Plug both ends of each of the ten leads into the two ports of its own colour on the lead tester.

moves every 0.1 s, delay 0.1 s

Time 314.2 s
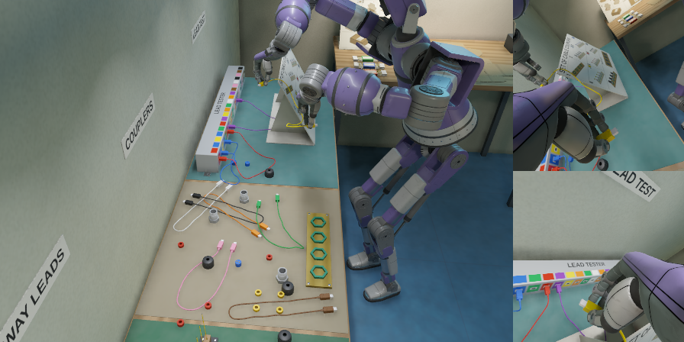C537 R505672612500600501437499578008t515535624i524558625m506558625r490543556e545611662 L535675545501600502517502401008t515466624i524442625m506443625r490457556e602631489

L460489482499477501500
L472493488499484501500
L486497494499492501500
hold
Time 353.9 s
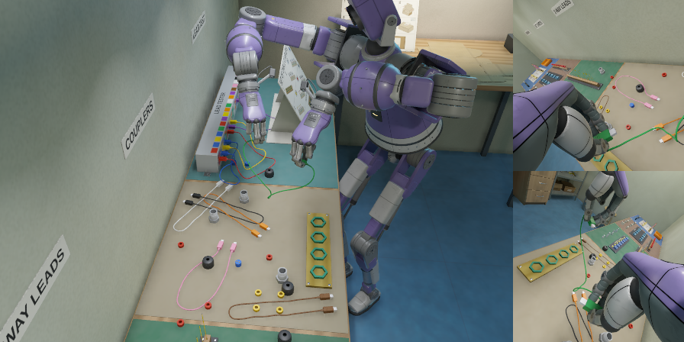C537 R496677534500600498510498401008t515535624i524559625m507558625r490542556e495625635 L529672490499600499558501581008t514465624i523442625m506441625r490457555e608614470

R478488547501520500500e513498547
R483490537501516500500e511501534
R488494525500511500500e509500523
R493497512501505500500e505498512 Lt502487496m500507497
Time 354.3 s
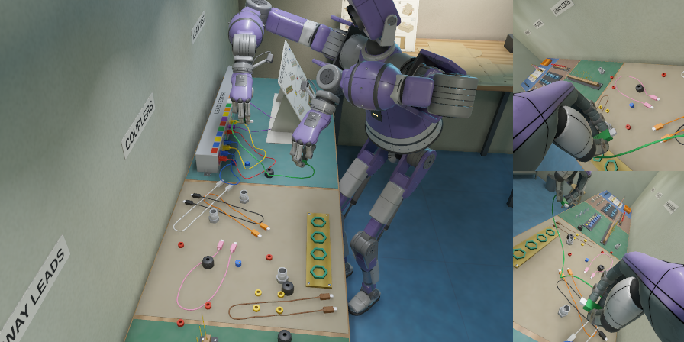C537 R488673551499600498484498401008t515535624i524559625m507558625r490542556e500624651 L529672491499600499559501581008t514465624i523442625m506441625r490457555e608614470

Re501499502
hold
L500501500
hold
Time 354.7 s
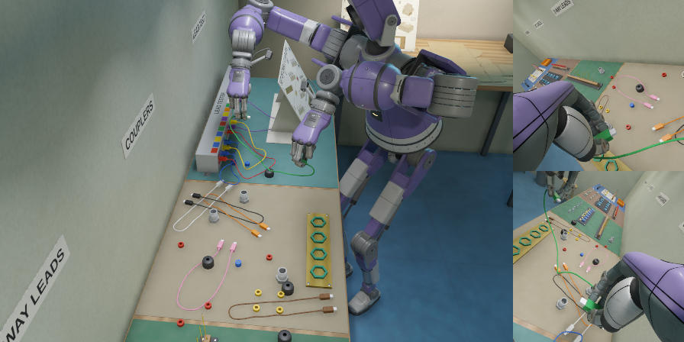C537 R487672553499600499482499402008t515535624i524559625m507558625r490542556e500624651 L529672490499600499559501581008t514465624i523442625m507441625r490457555e608614470

hold
hold
L499500501
hold
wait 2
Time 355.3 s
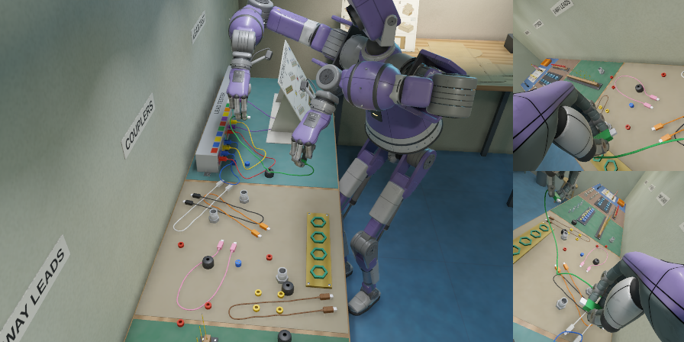C537 R487672553499600499482499402008t515535624i524559625m507558625r490542556e500624651 L529672491499600499559501581008t514465624i523442625m507441625r490457555e607614471

B500499497
B499497489
B499493476
B498490462
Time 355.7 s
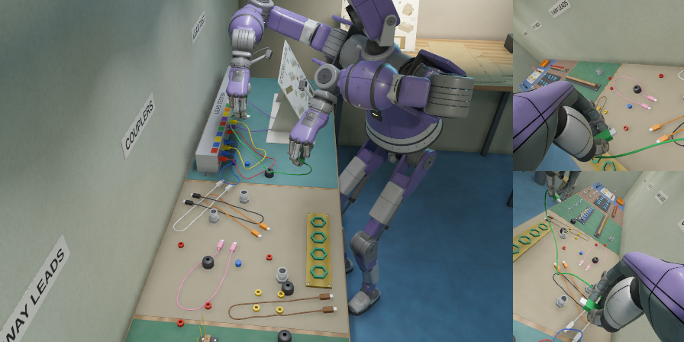C537 R486672557499600499479499402008t515535624i524559625m507558625r490542556e502624656 L526672494499600499561501579008t514465624i523442625m507441625r490457555e603614472

R500500502499501500500 B497486450
B497484441
B496481433
B496480426
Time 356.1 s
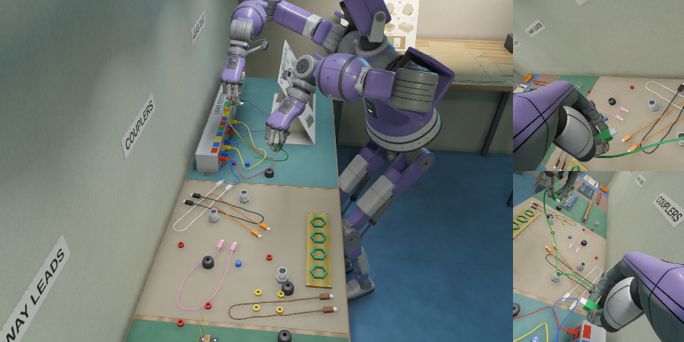C537 R480672585499600499462498407008t515535624i524559625m507558625r490542556e512624679 L508672516499600499573501568008t514465624i523442625m507441625r490457555e581614481

Lt503487496 B495478422
B495478419
Rt502513496i498492497r500501500 B495478419
B495479421
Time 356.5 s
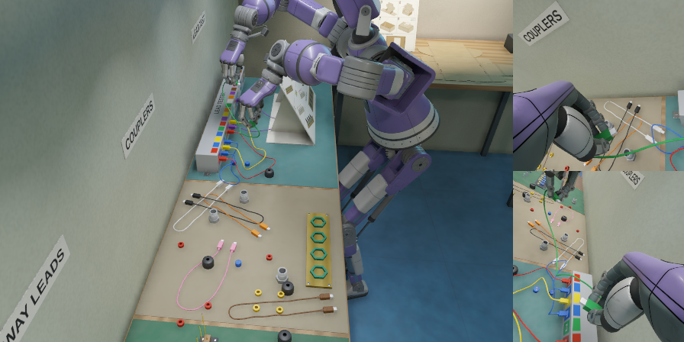C537 R479673623499600499443498418008t515535624i524559625m507558625r490543556e531624708 L491672550499600499587501550008t515465624i523442625m507442625r490457555e554614499

B495479425
B496481433
B497484441
B497487451
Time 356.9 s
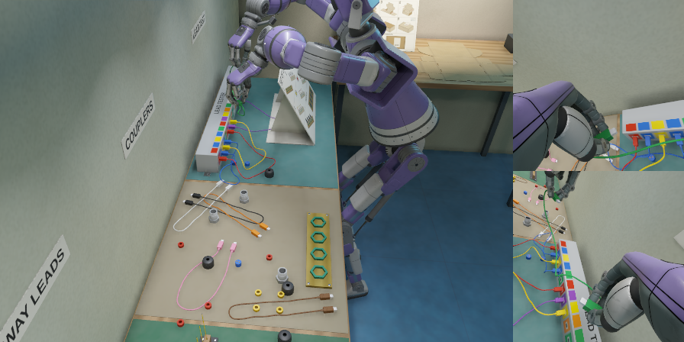C537 R486672656498600499428498431008t516535624i523558625m507558625r490543556e554624729 L483672582499600499595501532008t515465624i523442625m507442625r490457555e535614519

B498490464
B499493476
B500497489
hold
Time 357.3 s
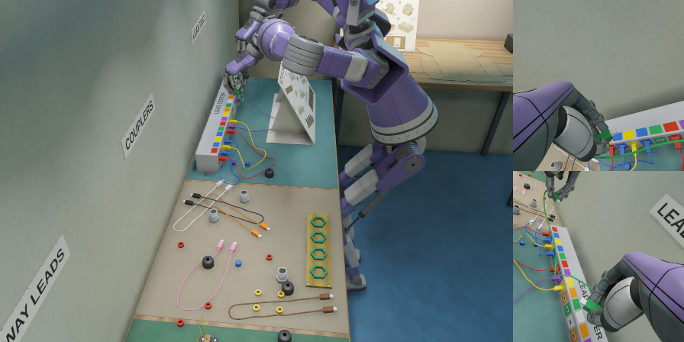C537 R490672669498600499422498437008t516535624i523558625m507558625r490543556e563624736 L481672594499600499597501524008t515465624i523442625m507442625r490457555e528614528

hold
hold
hold
hold
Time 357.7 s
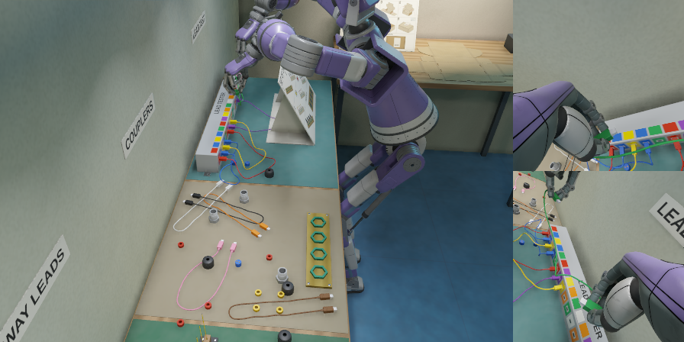C537 R490672668498600499423498437008t516535624i523558625m507558625r490543556e563624735 L481672594499600500597501525008t515465624i523442625m507442625r490457555e528614528

hold
hold
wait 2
R500503502500505500500t502518494i499491497m499491496 L500506502500495500500t502482494i499508497m499509496
R501507503500512500500t502519493 L499513504500489500500t502481493i499509497
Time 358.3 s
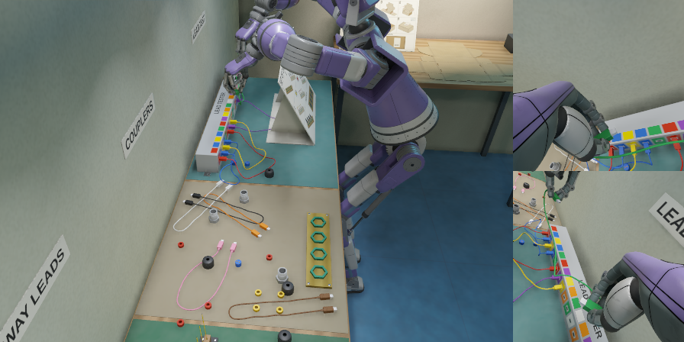C537 R490673668499600499421498439008t516535624i524558625m506558625r490543556e563624736 L481673594499600500596501527008t515465624i523442625m507442625r490457555e528614529

R501513506500521500500 L498523508500481500500m499510496
R501518508500529500500i498490496 L497530511500474500500t502481493
R502520510500533500500 L496537513500469500500e473511544
R502521510500535500500 L496539514500467500500e474516546
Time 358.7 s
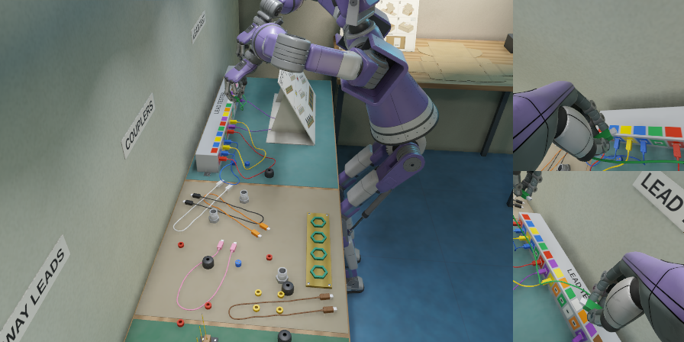C537 R490679671499600500404499471008t516535624i524558625m506558625r490543556e563625736 L480684598499600500582501557007t515465624i524442625m506442626r490457555e519617542

R502521509500535500500 L497538513500466500500e477520546
R502521509500535500500 L497538513500467500500
R502520509500535500500e480498488 L497537512500468500500
R502521509500535500500e477498485 L497538513500468500500
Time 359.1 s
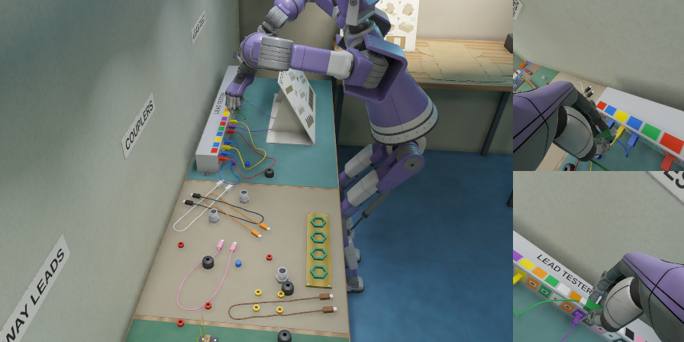C537 R491688675499600500402499520008t516536624i524558625m506558625r490543556e557625733 L479700603500600499547501588007t515465624i524442625m506442626r490457555e511627559

R501520509500534500500e475499482 L497539512500470501500
R501521509500535500500 L498541510500474500500
R501520509500534500500 L498536506500484500500
R502520509500533500500 L499534503500493500500
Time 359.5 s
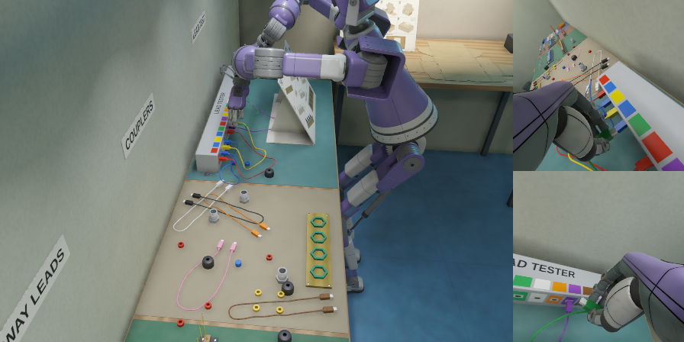C537 R492697679499600501423499564008t516536624i524558625m506558625r490543556e547626726 L478716607500600499513501599007t515465624i524442625m506442626r490457555e508640571

R502515507500525500500 L498529501500498501500
R501510504500517500500 L498524500
R501505502500509499500 L498515500
L497505500
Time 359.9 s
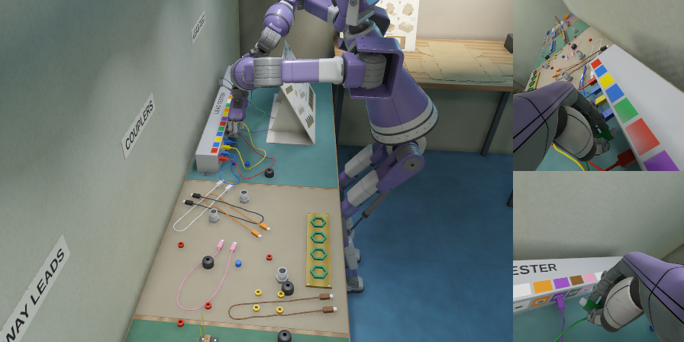C537 R492701681500600501443499582008t516536624i524558625m506558625r490543556e542629722 L477726608500600498511502599007t515465624i524442625m506442626r490457555e508647573

hold
L499500500
Le500497502
hold
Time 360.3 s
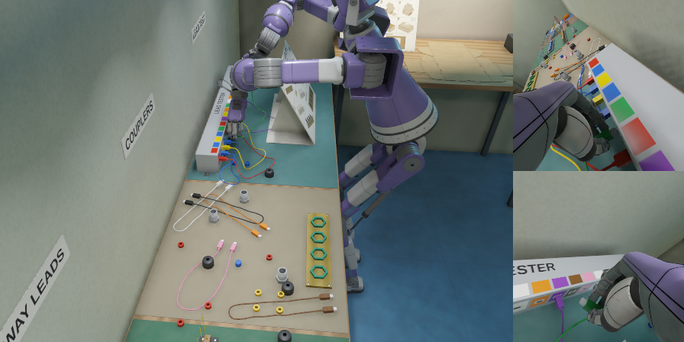C537 R492701681500600501443499582008t516536624i524558625m506558625r490543556e542629722 L477726608500600499511501599007t515465624i524442625m506442626r490457555e508647573

hold
hold
L499500500
L497500501501500499500
L495500501
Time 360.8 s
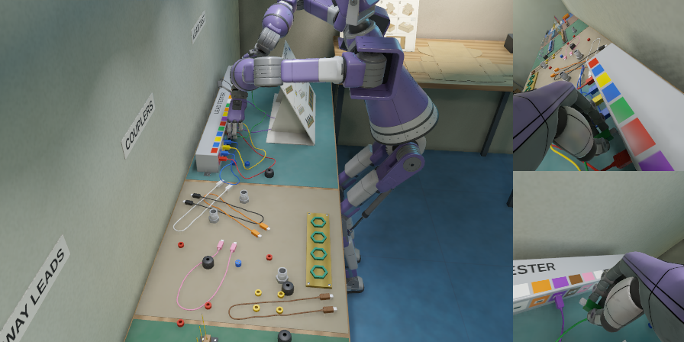C537 R492701681500600501443499582008t516536624i524558625m506558625r490543556e542629722 L476726608500600499511501599007t515465624i524442625m506442626r490457555e508646574

L494500501501500500500
L494501501501500504500
L495502500501500508500
L497502500501500509500
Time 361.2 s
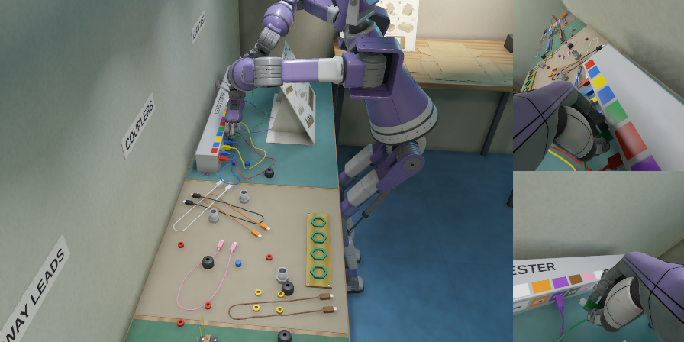C537 R492701681500600501443499582008t516536624i524558625m506558625r490543556e542629722 L474727608497600500511500599007t515465624i524442625m506442626r490457555e508647574

L497501500501500508500
L497501501501500505500
L496500501
hold
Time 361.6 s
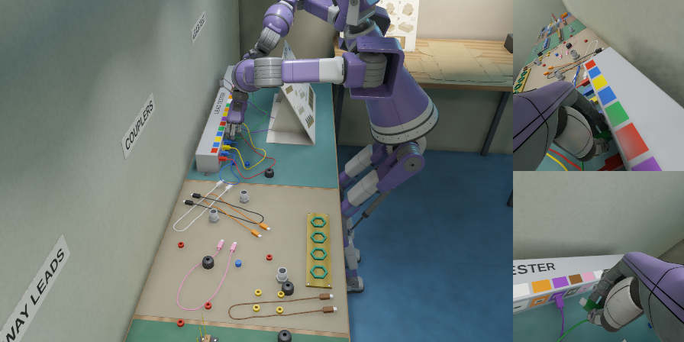C537 R493701681500600501443499582008t516536624i524558625m506558625r490543556e542629722 L474727608489599501511500599007t514465624i524442625m506442626r490457555e508647573

hold
L496500500
hold
hold
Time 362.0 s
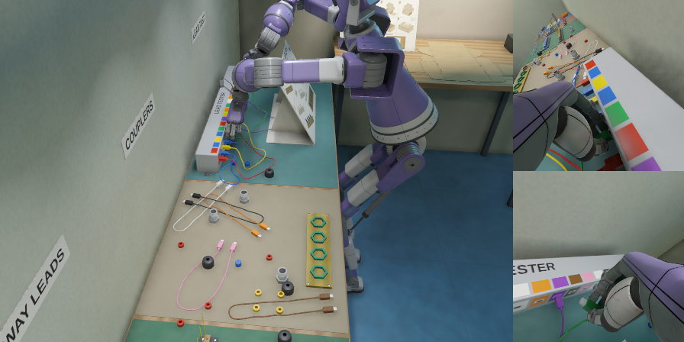C537 R493701681500600501443499582008t516536624i524558625m506558625r490543556e542629722 L474727608489599501511500599007t514465624i524442625m506442625r490457555e508647572

L496499500
L496500501t504481493i498510496m499510495
L496500502
hold
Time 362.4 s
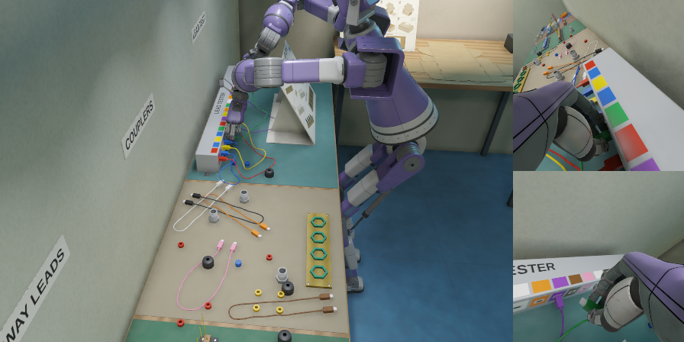C537 R493701681500600501443499582008t516536624i524558625m506558625r490543556e542629722 L473727608489599501511500599007t514465624i524442625m506442625r490457555e508647573

L497500501
hold
L497500500
hold
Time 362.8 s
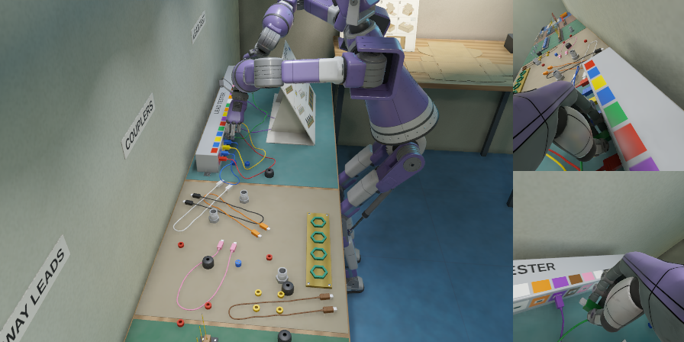C537 R493701681500600501443499582008t516536624i524558625m506558625r490543556e542629722 L473727608489599501511500599007t514465624i523442625m505442625r490457555e508647573

hold
L496500501500500499500t505478492i498512496m500511495
L494499501500500497500t505474489i498514494m500513493
L491498501499500495500
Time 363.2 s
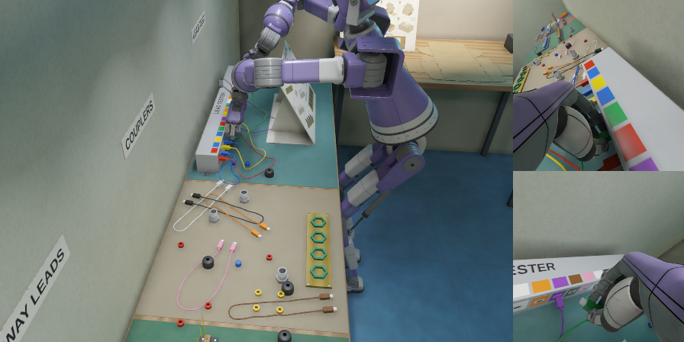C537 R493701681500600501443499582008t516536624i524558625m506558625r490543556e542629722 L473727608491600501511500599007t514465624i523442625m505442625r490457555e508647573

L489498501499500493500t505473489
L489498502500500493500t506473489
L489498502500501496500t505473488i497513495
hold
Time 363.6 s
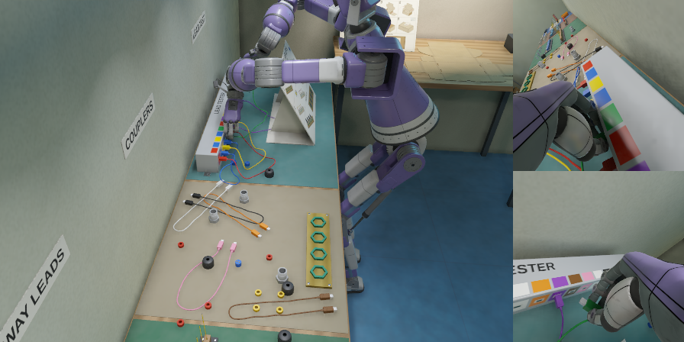C537 R493701681500600501443499582008t516536624i524558625m506558625r490543556e542629722 L473726608500600500510500599007t513465624i523442625m505443625r490457555e508648576

hold
hold
hold
Rt501518493 L492500501501501500500t503486495i500507497m500507497
L494500501t501500500i501500500m500501500
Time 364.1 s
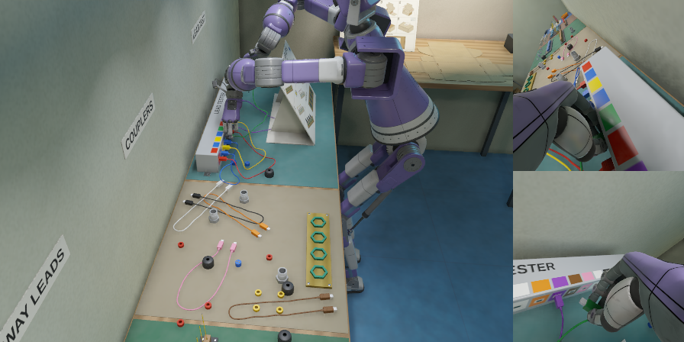C537 R493701681500600501443499582008t515535624i524558625m506558625r490543556e542629722 L472726608501600499510501599007t512464624i522442625m505442625r490457555e508648576

L497500500t500501500i500499500m500499500
L501500500t500502500i500499500m500499500
L505502499t500502500i500498500m500498500
L509503499t500502500i500497500m500498500e499497498
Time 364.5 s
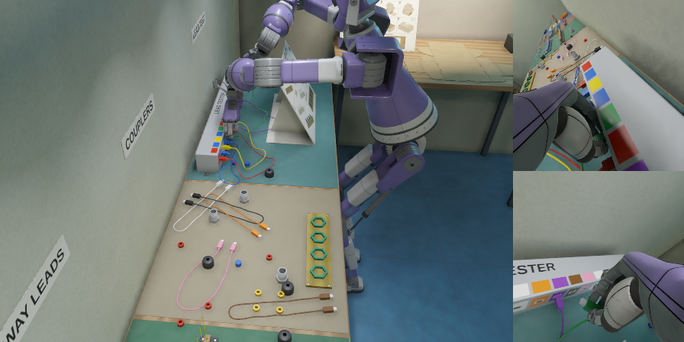C537 R492701682500600501443499582008t515535624i524558625m506558625r490543556e542629722 L473727608500600500511500599012t512467624i522440626m505440626r490457555e508648575

L509503499t501504500i501496500m500496500r500502504
L506501500500500500500t502503500m501497500r500501505
Lr500501505
L501501500i501500500m501499500r500501506
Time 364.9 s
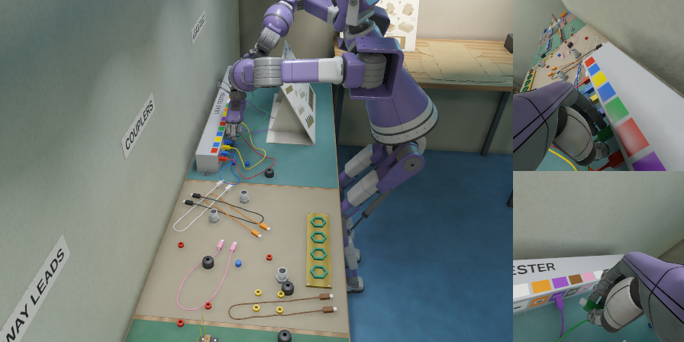C537 R492701681500600501443499582008t515535624i524558625m506558625r490543556e542629722 L476727608500600500511500599019t514470624i523436626m506436626r490458560e508647574

Lt501500501i501500500r500501505
Lr500501504
Lt505494501i498505500m498507500r500500502
Lt504492500m498510497
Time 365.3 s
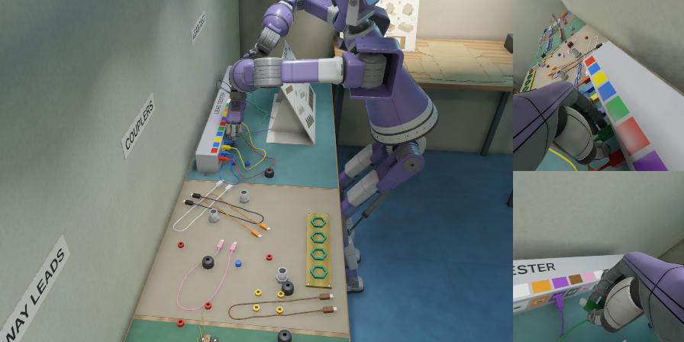C537 R492701681500600501443499582008t515535624i524558625m506558625r490543556e542629722 L476728608500600500511500599018t515470625i523437626m506437626r490460565e508647574

Li498505500m498510496r500500501
Li499505500m500510495
Lt502494499i499505500
Lt503491498i499505499
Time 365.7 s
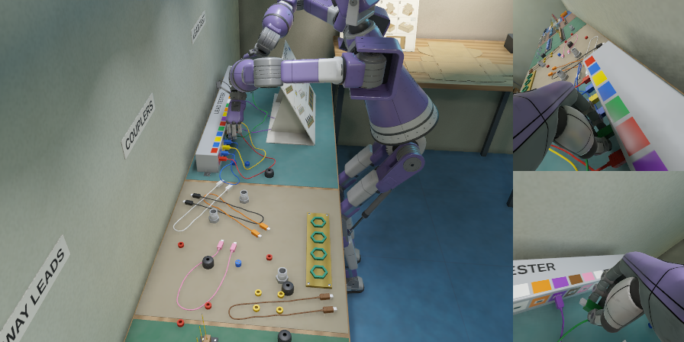C537 R492701681500600501443499582008t515535624i524558625m506558625r490543556e542629722 L476728608500600500511500599007t518466625i521441627m504447622r490460566e508647574

Lt504488497i500508498
Lt504486496i500508498
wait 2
L498500500
L497499500
L495499500
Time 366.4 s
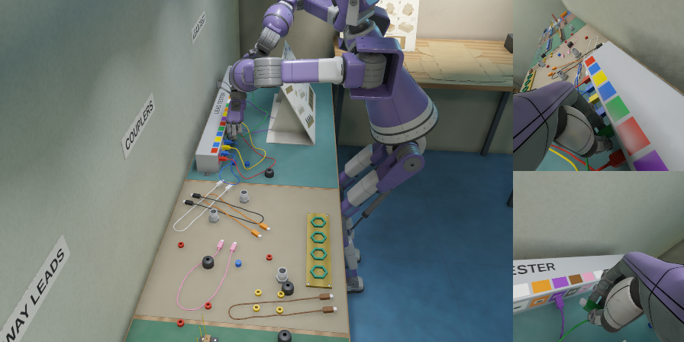C537 R493701681500600501443499582008t515535624i524558625m506558625r490543556e542629722 L476728608500600500511500599005t519465626i521442627m505447623r490460566e508647574

L492499500
L489499500
L487498500
L486498500t501496498m500508495
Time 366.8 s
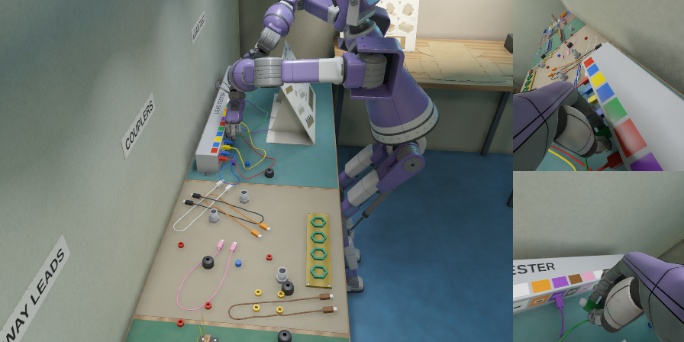C537 R493701681500600501443499582008t515535624i524558625m506558625r490543556e542629722 L475727608501600500511500599005t518465626i521441627m504447622r490460566e508648575

R498501500 L484498500t502494498m500510494
L485498501t503491496m501510494
L485498501t504488496m502506497
Lt505485495m503507496
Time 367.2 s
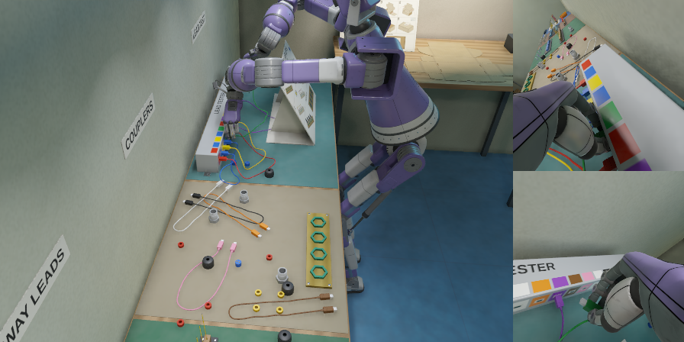C537 R493701681500600501443499582008t515535624i524558625m506558625r490543556e542629722 L473727608502600500511500599006t518465625i521442627m503447623r490460566e508648576

Lt505483495
hold
hold
L488497500t495501500i502500498m503496502
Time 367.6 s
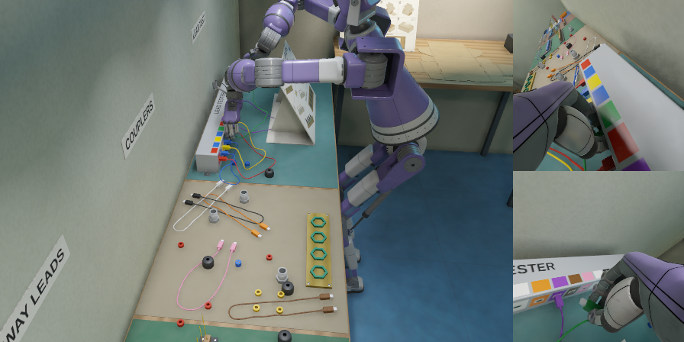C537 R493701681500600501443499582008t515535624i524558625m506558625r490543556e542629722 L473728608502600500511500599005t519464625i522441627m503446623r490460566e508648576

L491497500t495508499i503493498m504488502
L495498499t494509499i503494497m504487502
L502498498i503493497m503490500
L505490495t500503500i503495498
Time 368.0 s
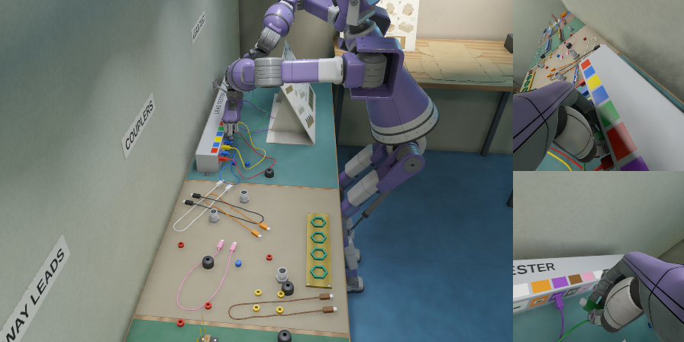C537 R493701682500600501443499582008t515535624i524558625m506558625r490543556e542629722 L473727609500600500511500599018t514470624i523436625m507436625r490460566e508648575

L508483497t501500500
Rt503518493 L509477499i500499501m500501500
L508476500t501499500i499502502m498504500e500482494
L506480499i498503502m498505500
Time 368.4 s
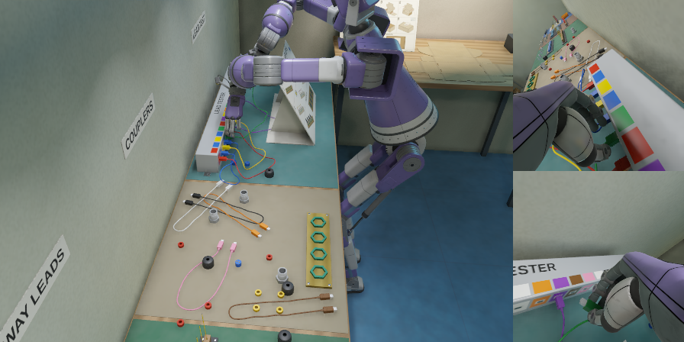C537 R492701681500600501443499582008t515535624i524558625m506558625r490543556e542629722 L476720608500600500511500599024t514472624i525433624m508431625r490460566e508642571

L503487499
L502494500
L500497500
hold
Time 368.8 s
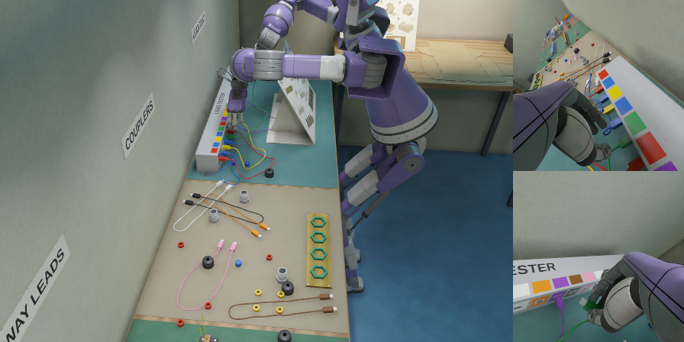C537 R492701681500600501443499582008t515535624i524558625m506558625r490543556e542629722 L477715608500600500511500599021t515471624i524435626m506435625r490460566e508639570

hold
L500500500
hold
L501498497500502500500
L504495492500505500500
R499501496500502500500 L507489483500511500500
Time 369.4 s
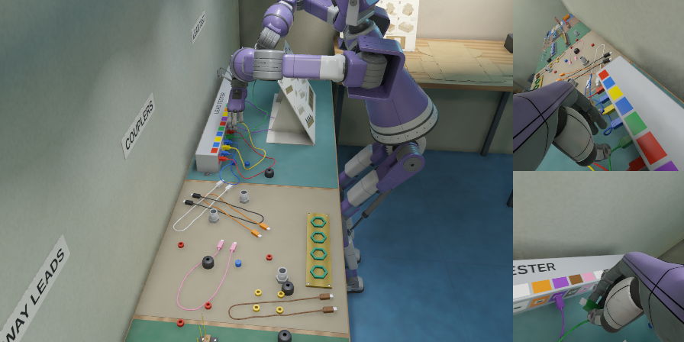C537 R492701681500600501443499582008t515535624i524558625m506558625r490543556e542629722 L477714607500600500513500599020t515471624i524436626m506436625r490460566e508638568

R497504490500506500500e487499487 L512482473499519500500
R493509480500514500500e475501472 L514476464499524500500
R489513468500521500500 L516474461500526500500
R486518459501527500500 L517475460500527500500
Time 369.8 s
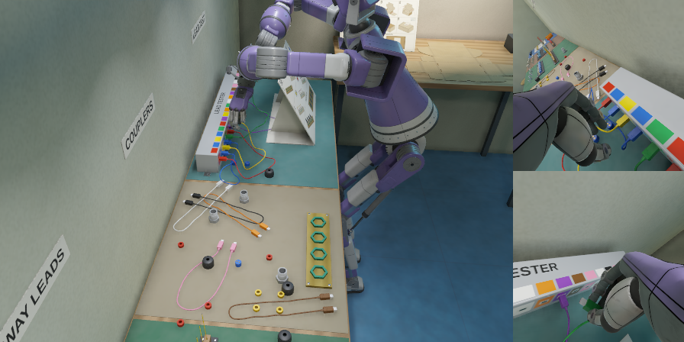C537 R490704676500600501455500589008t515535624i524558625m506558625r490543556e533630712 L482707595500600499539501592020t515471624i524436626m506436625r490460566e512629550

R485518455501529501500 L516474462499526500500e528479445
R487522457500528500500 L514480468499522500500e528484454
R489525464499523500500 L510485477500516500500
R492528477500515500500 L505492488500509500500
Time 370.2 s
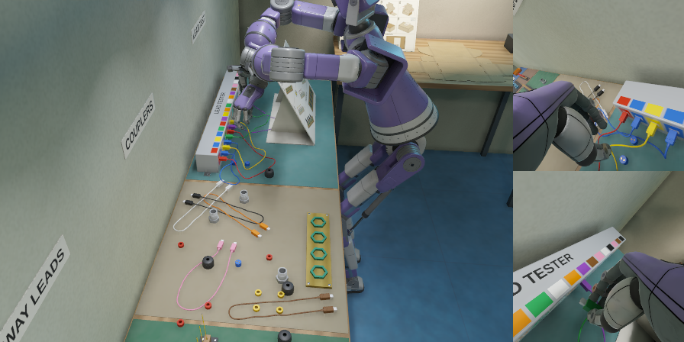C537 R485712658501600501492499600008t515535624i524558625m506558625r490543556e522640690 L488697581499600499568501573020t515471624i524436626m506436625r490460566e523622530

R496529489500508501500 L502496496
R498528497
R498524501
R497517501
